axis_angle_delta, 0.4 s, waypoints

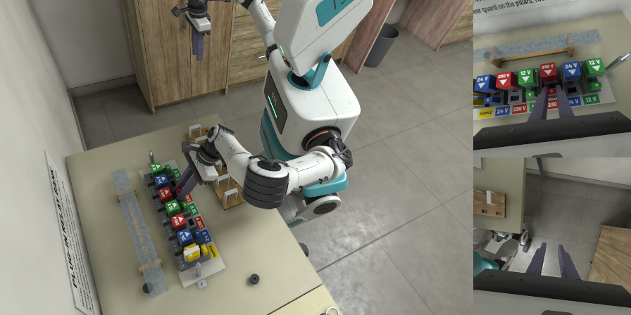R 334 -390 193, 0 0 -100, 25 -97 0, 31. L 469 147 51, 52 15 -84, 26 -97 -1, 21. Base. Camera 479 678 952, -20 -57 -80, -97 21 10

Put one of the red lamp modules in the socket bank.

right position: 0.1 0.0 -0.1; rotation: -0.95 -0.20 0.25 0.3
left position: 0.0 0.2 -0.4; rotation: -0.17 0.82 0.55 0.7; gripper: 1.1
base: 0.0 0.0 0.0
